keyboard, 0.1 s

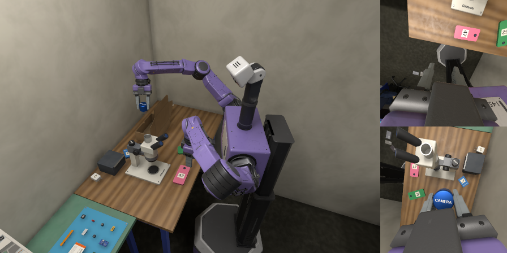R -249 713 1040, 0 94 -34, -100 0 0, 45. L 18 797 721, -1 100 0, 34 1 94, 45. Base. Camera 1084, 1 63 77, 100 -2 0

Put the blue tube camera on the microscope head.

R> d5 r4 s24 x10
